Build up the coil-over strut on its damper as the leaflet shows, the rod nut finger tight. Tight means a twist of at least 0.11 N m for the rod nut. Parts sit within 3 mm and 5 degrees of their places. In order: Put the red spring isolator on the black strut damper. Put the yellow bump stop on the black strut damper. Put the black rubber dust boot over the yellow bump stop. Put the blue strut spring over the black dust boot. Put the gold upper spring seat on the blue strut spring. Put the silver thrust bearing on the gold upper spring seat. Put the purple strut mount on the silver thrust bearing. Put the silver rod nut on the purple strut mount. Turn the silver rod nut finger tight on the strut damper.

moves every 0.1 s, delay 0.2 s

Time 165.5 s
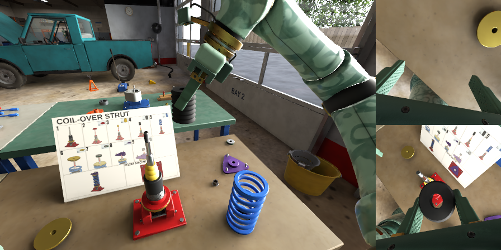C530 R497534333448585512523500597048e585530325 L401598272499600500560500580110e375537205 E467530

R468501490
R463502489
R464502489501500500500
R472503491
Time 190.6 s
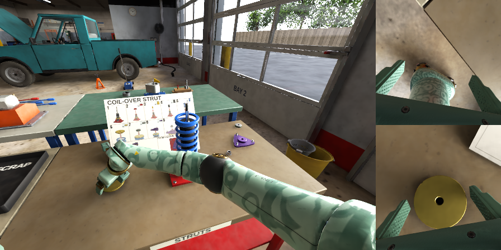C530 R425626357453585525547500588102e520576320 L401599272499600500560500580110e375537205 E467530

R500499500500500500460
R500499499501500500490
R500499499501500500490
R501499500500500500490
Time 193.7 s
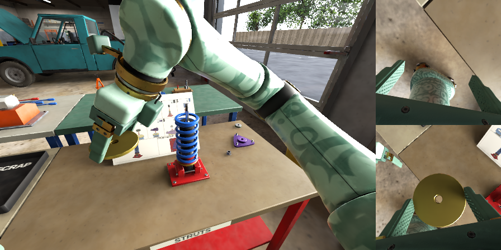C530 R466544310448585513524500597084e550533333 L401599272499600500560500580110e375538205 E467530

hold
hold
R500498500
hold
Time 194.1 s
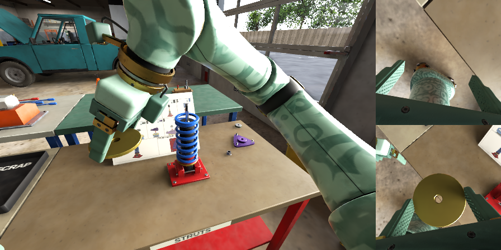C530 R469542307449585512523500597084e551531332 L401599272499600500560500580110e375538205 E467530

B502494500
B505484500
B509473500
B513462500
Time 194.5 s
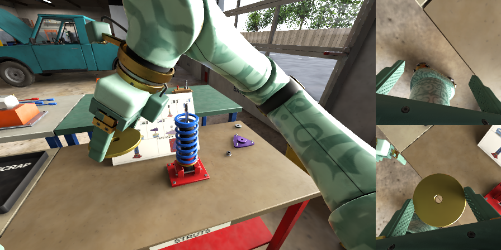C530 R469542307449585513523499597084e551531332 L401599272500600501560500580110e375538205 E467530

B517453500
B519447500
B520442499
B521440499
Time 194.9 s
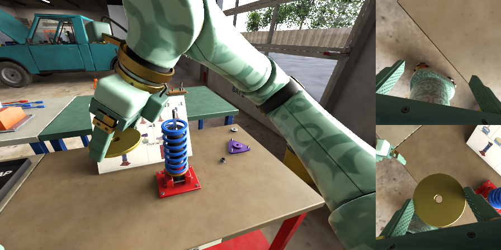C530 R468542307449585513523499597084e549531330 L401599272500600501560500580110e373538203 E467530

B521441500
B519444500
B517449500
B515457500
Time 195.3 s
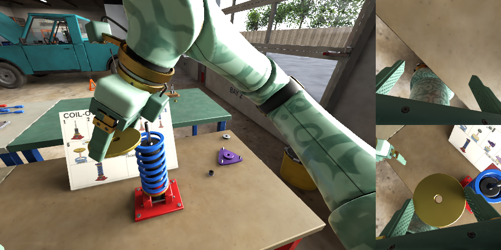C530 R468542307448585512523500597084e549531329 L401599272499600500560500580110e373537203 E467530

B512467500
B508478500
B504489500
hold
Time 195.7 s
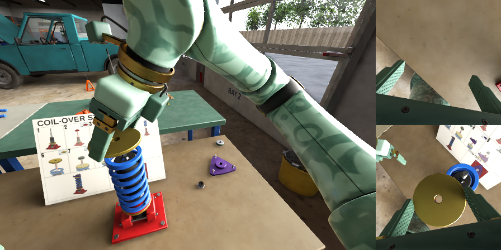C530 R468542307448585512523500597084e550531331 L401599272499600500560500580110e374537204 E467530

hold
hold
hold
hold
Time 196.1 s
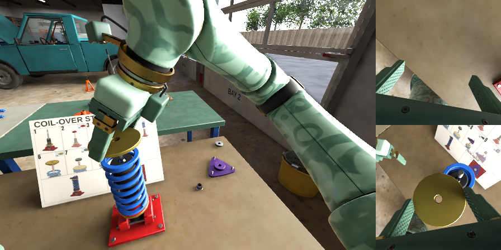C530 R468542307449585512523499597084e551531332 L401599272499600500560500580110e375538206 E467530

hold
R498499504
R495500509
R491501516
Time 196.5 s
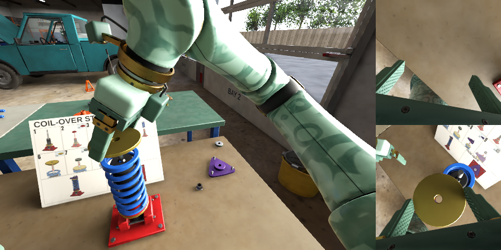C530 R468542307448585512523500597084e551531332 L401599272499600500560500580110e375538205 E467530

R488501522
R487501525
R487501524
R489502519
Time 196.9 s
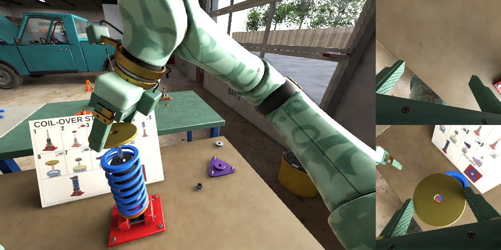C530 R464542315449585512523500597084e550532332 L401599272499600500560500580110e375538205 E467530

R493503513
R497505506
R500507501
R501508499
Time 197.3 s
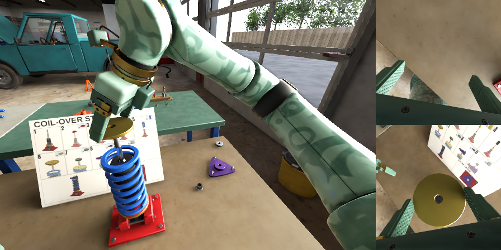C530 R460544322448585512523500597084e549533332 L401599272499600500560500580110e375538205 E467530

R500508499
R500511499
R501515500
R501522499
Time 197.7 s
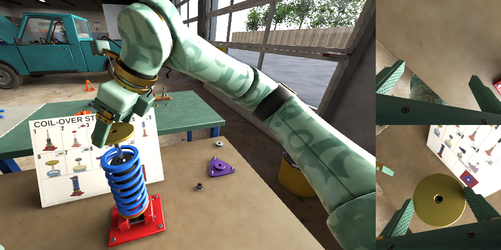C530 R460547323448585513523500597084e549535333 L401599272499600500560500580110e375538205 E467530

R501525499
R501524499
R500519499
R500513499
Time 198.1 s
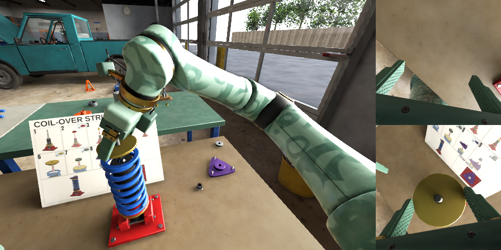C530 R460557323448585512523500597084e551541333 L401599272499600500560500580110e375538205 E467530

R501508499
R501505499
R501504499
hold
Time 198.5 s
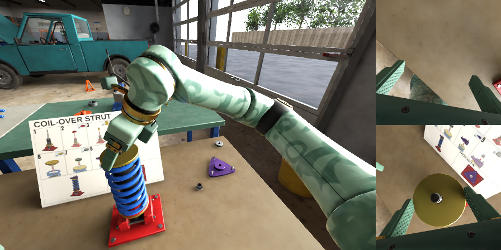C530 R460562323448585512523500597084e552545334 L401599272499600500560500580110e375538205 E467530

hold
R500501499
R500500499501500499524
hold
R500499499
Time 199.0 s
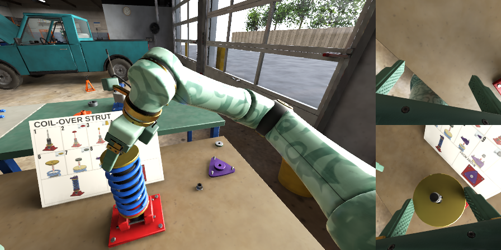C530 R460563323448584512523500597084e552546334 L401599272499600500560500580110e375538205 E467530

hold
R501498500
R505493500
R511488502
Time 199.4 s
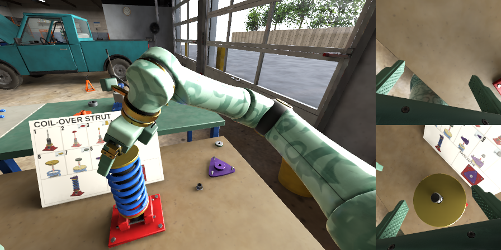C530 R460563323448585513523499597108e552545334 L401599272499600500560500580110e375538205 E467530

R522485509
R532486519500502500492
R542495532499509500500
R547506543500516500494
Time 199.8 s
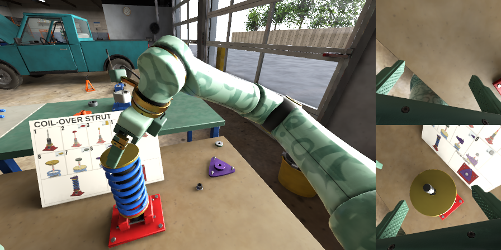C530 R466558325448585513523499597108e556543334 L401599272500600500560500580110e375538205 E467530

R548516549500519500500
R547522551500520499493
R545527551500521499500
R544530550501521499493
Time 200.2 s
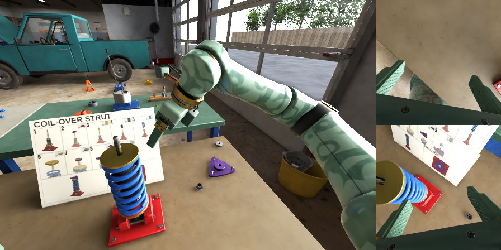C530 R485562343452584524544500590087e574545331 L401599272500600500560500580110e375538205 E467530

R543532550501521500500
R542533550501521500494
R541535549500521499500
R541536548500521499494
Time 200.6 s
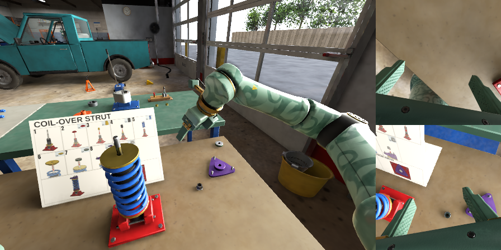C530 R503574364461585537568500573074e589550326 L401599272499600501560500580110e375538205 E467530

R541537548501521499500
R540538548501521500500
R539539547501521500500
R538539547501520499500
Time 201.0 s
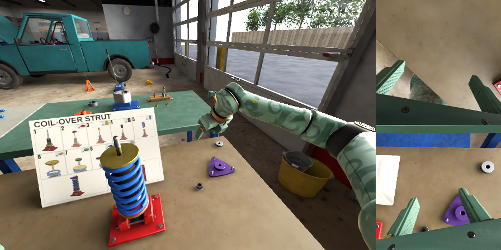C530 R520589384474585546587499550068e594555322 L401599272499600501560500580110e375538205 E467530

R536539545502520499500
R534537542502519500500
R529532536501517500500
R523526529501513499500
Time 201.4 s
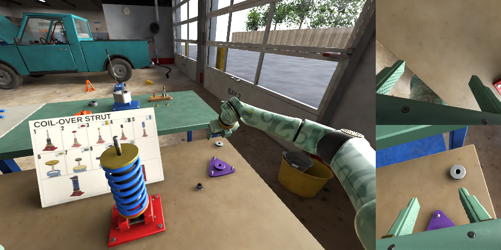C530 R536605404489585552597499522068e592560323 L401599272499600501560500580110e375538205 E467530

R515517520501509499500
R509510512501506500500
R503505505
hold
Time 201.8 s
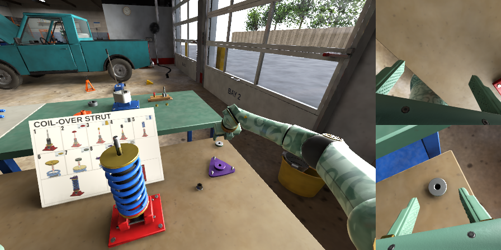C530 R545615415498585553600499506068e586565325 L401599272499600500560500580110e375538205 E467530

hold
hold
hold
hold
R500499500
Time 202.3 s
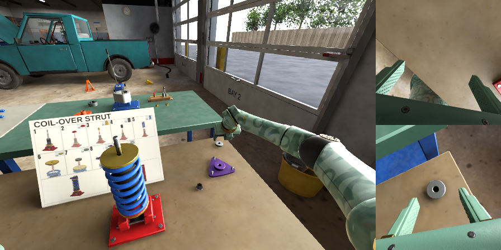C530 R545616416498585553600499504068e584566325 L401599272499600500560500580110e375538205 E467530

hold
hold
R500499500
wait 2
R499503503
R498508507
R497515511
R497519514
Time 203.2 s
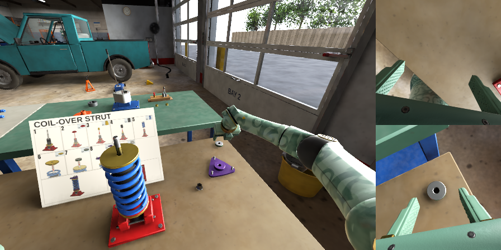C530 R544617417498585553600499504068e583566326 L401599272499600500560500580110e375538205 E467530

R497520511
R498517507500501500487
R500512503
R500507501
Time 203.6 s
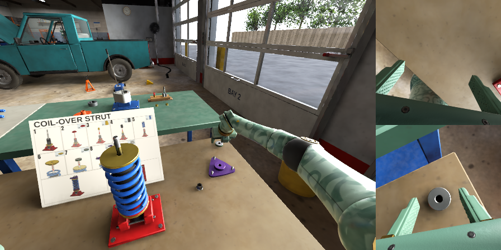C530 R543625422498585553600499504068e575569327 L401599272499600500560500580110e375538205 E467530

hold
hold
hold
R500499500500500500460
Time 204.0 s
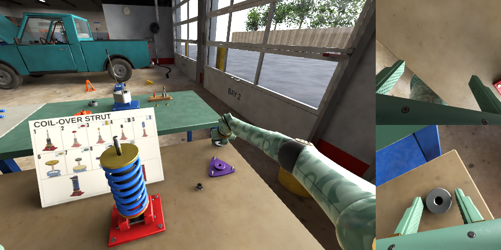C530 R543628422499585553600500503055e573571328 L401599272499600500560500580110e375538205 E467530

R500499500500500500460
R500499499500500500490
R500499499500500500490
R500499500500500500490
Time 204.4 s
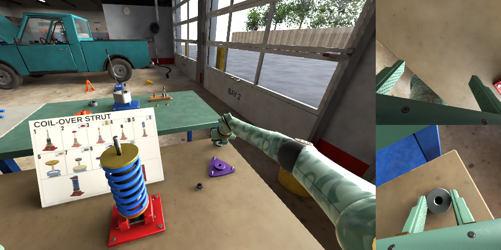C530 R543628423499585553600500503039e572571328 L401599272499600500560500580110e375538205 E467530

R500499500
hold
hold
hold
hold
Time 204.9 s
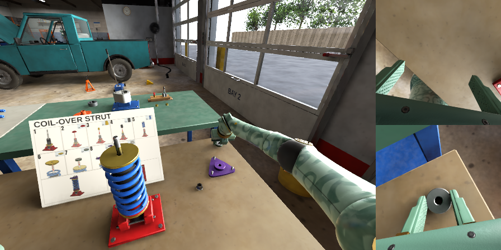C530 R543628423499585553600500503039e572571328 L401599272499600500560500580110e375538205 E467530

hold
hold
R501499499
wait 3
R500493499
R498484498500499501500
R495470493
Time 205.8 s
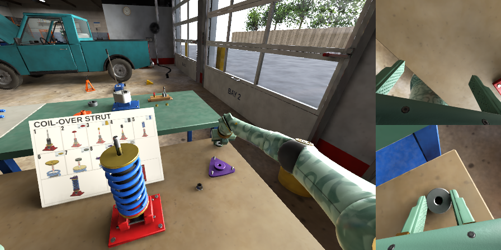C530 R543628422499585553600499503039e573571328 L401599272499600500560500580110e375538205 E467530

R490459488500497501500
R482451479500490500500
R475446472500482500500
R470447465499478500500
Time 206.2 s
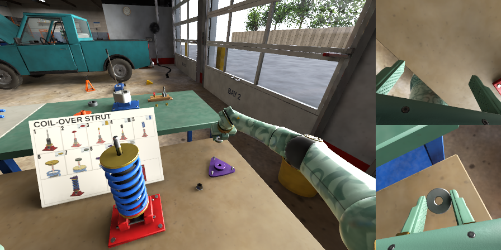C530 R541617420497585553600500505039e578566327 L401599272499600500560500580110e375538205 E467530

R467450462499476500500
R464453460499476500500
R464454458499476501500
R463456456499476501500
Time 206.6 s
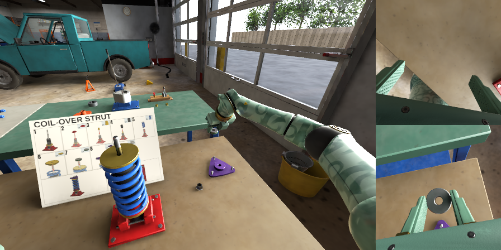C530 R531598409485585551596500529039e587558326 L401599272499600500560500580110e375538205 E467530

R462457455499476500500
R461458454499476500500
R460460452499476500500
R461462451500476500500
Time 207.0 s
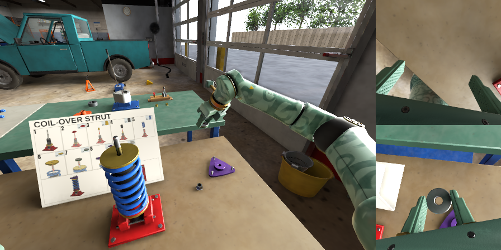C530 R514578389467585542578500563039e588552325 L401599272499600500560500580110e375538205 E467530

R461462451500476500500
R460463450499476501500
R459465449499476501500
R459468448500477500500
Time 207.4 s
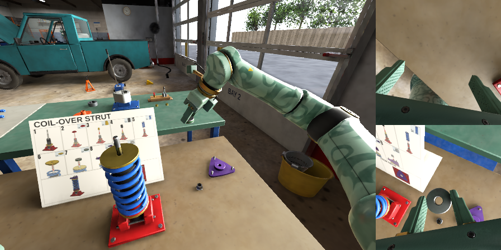C530 R498562369455585529553499585039e583547328 L401599272499600500560500580110e375538205 E467530

R460471449500477500500
R464475453499479500500
R468480459499482501500
R474486466500485501500
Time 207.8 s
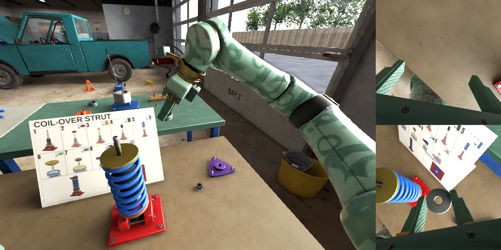C530 R482549348449585513522499597039e571540332 L401599272499600500560500580110e375538205 E467530

R480492473500488501500
R487496482500492500500
R492499489500496500500
R496500494
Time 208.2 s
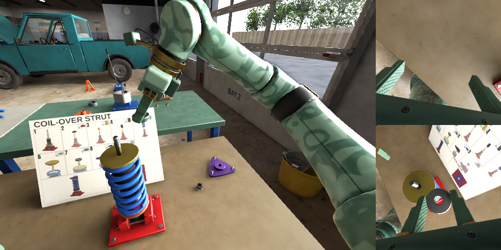C530 R471543334447585501500499600039e560536333 L401599272499600500560500580110e375538205 E467530

hold
hold
R501500500
R500500499
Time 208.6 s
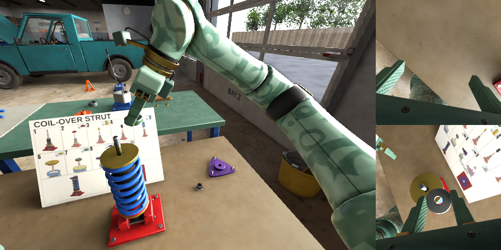C530 R468543331447585499497499600039e558536333 L401599272499600500560500580110e375538205 E467530

R496500495
R491499490500499500500
R485500485
R482501481
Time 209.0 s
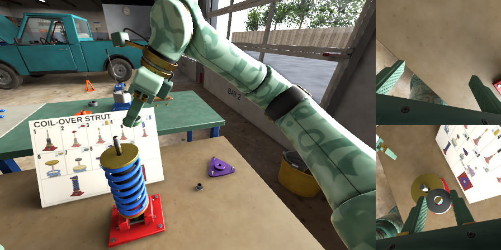C530 R467544330447585499496499600039e557536333 L401599272499600500560500580110e375538205 E467530

R484503482
R488503487
R494505493
R498506497
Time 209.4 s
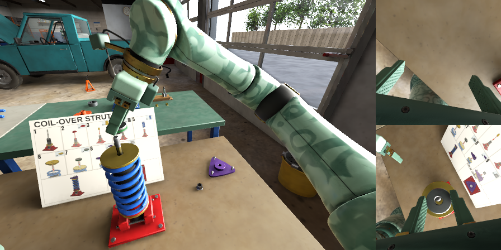C530 R460545324447585498496500600039e551535333 L401599272499600500560500580110e375538205 E467530

R501507499
R501509500
R501512500
R500515499
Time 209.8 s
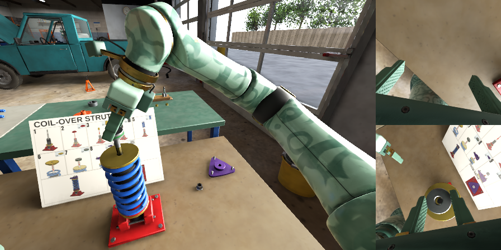C530 R459547322447585498496500600039e550537333 L401599272499600500560500580110e375538205 E467530

R500519499
R500521499
R501518499
R500513499
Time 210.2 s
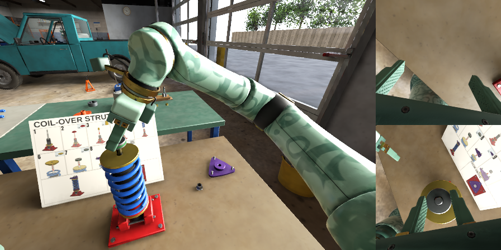C530 R459554323447585498496500600039e551541333 L401599272499600500560500580110e375538205 E467530

R500508498
R500505499
R500503499
R500502499
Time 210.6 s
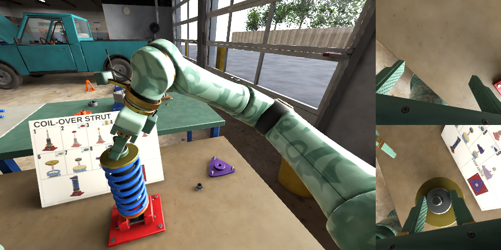C530 R459560323447585498496499600039e552545334 L401599272499600500560500580110e375538205 E467530

hold
hold
R500501499
R501500500499500500522
hold
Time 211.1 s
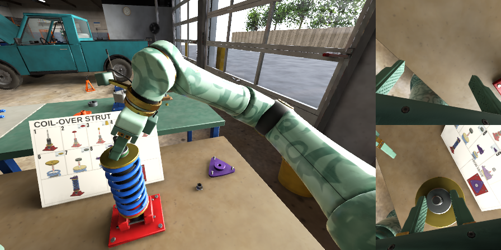C530 R459560323447584499496499600039e552545334 L401599272499600500560500580110e375538205 E467530

hold
hold
R501498499
R505493500
R511488501499500500500
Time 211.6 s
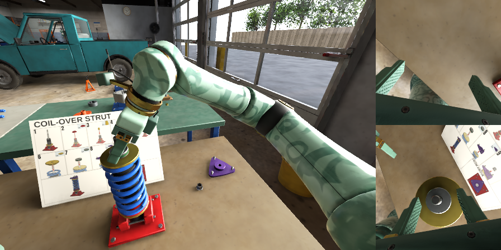C530 R459560323447584498496500600061e553546334 L401599272499600500560500580110e375538205 E467530

R522485506
R532486512
R541496518500502500500
R546508523500503499500
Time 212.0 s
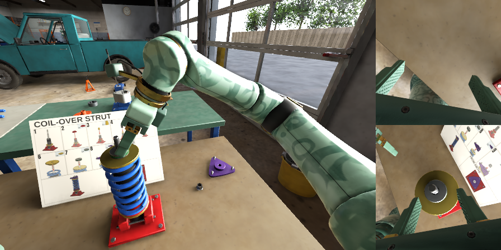C530 R466556325446584497496501600061e557544334 L401599272500600500560500580110e375538205 E467530

R547519526499504499500
R545524527499504499500
R543528527500504500500
R541530526500504500503
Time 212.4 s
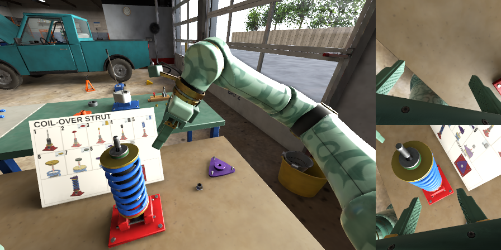C530 R484560334447585500501501600061e575546331 L401599272500600500560500580110e375538205 E467530

R540532526500504499500
R539533526500504499500
R538534526500504499500
R538535526500504500500
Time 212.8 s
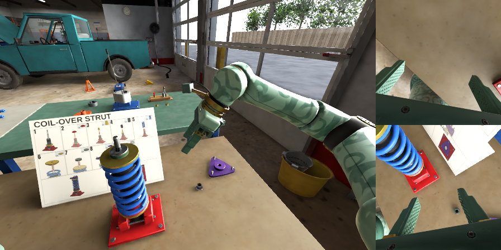C530 R501573345447585502506501600064e592551324 L401599272500600501560500580110e375538205 E467530

R537535526501504500500
R537536525501504499500
R536536525500505499500
R536537525500505499500
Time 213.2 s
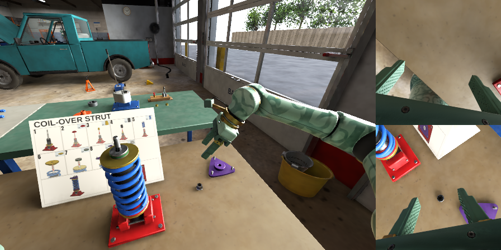C530 R516587356447585506512501599064e604553315 L401599272499600501560500580110e375538205 E467530

R536538525500504500500
R535537524500504500500
R530533522501504499500
R526529519501503499500
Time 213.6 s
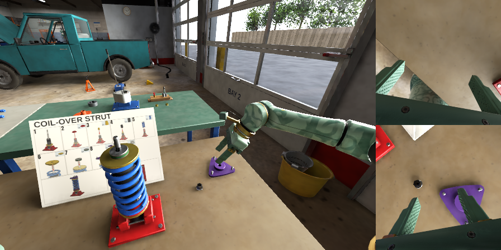C530 R531603367448585508518501598064e609554310 L401599272499600501560500580110e375538205 E467530

R518520513500502500500
R511512508500502500500
R505505503
hold
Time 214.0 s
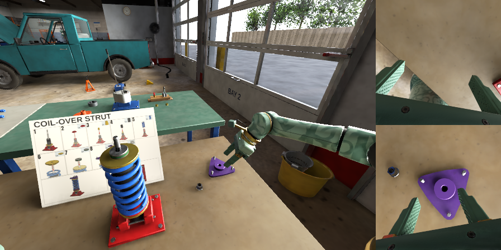C530 R540614374448585510522501598064e610556310 L401599272499600500560500580110e375538205 E467530

hold
hold
R497503501501500500500
R492507503
R488514505
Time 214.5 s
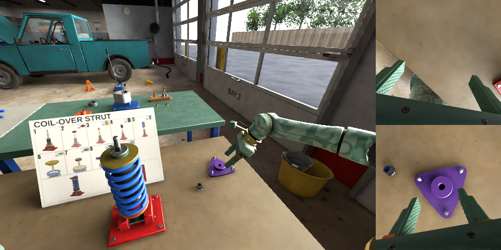C530 R541615375449585511522501597064e610556310 L401599272499600500560500580110e375538205 E467530

R486518506
R488519504
R493516503501500500497
R497511501
